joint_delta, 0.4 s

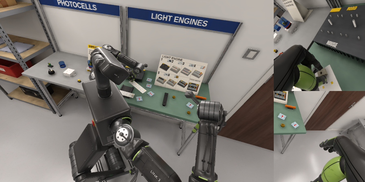R joints 119 79 -73 119 93 -98 41, 374 -339 347, 0 1 -100, 100 0 0, 96, tips 15 -12 123, 21 106 124, 4 106 125, -13 107 122, -28 104 102. L joints 104 64 -116 118 77 -109 159, 365 382 76, 0 -1 -100, 28 -96 1, 4, tips 15 -33 124, 16 -59 125, 6 -45 63, -10 -43 56, -22 -42 51. Torso joints 422. Base. Camera -71 -459 870, 37 61 -70, 88 -47 5

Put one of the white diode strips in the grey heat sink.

L543548508444379582174496t502485495i502513496m500500500r500500500l501500500 B500500500
